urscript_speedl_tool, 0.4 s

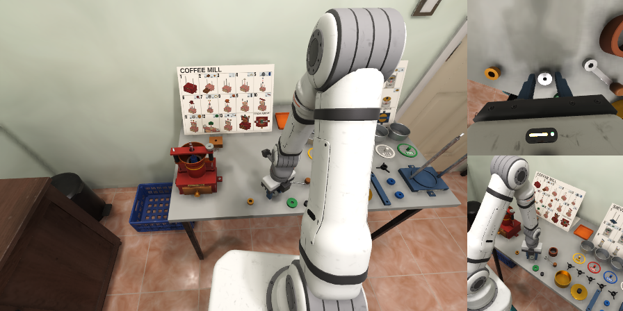R 154 713 399, 0 100 0, 84 0 55, 39. Base. Camera 731, 0 78 63, 100 0 0

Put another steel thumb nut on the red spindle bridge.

speedl(in_tool([0.000, 0.000, 0.000, 0.00, 0.00, 0.00]), a=5)
rq_move(218)
set_base([0.000, 0.000, 0.000])
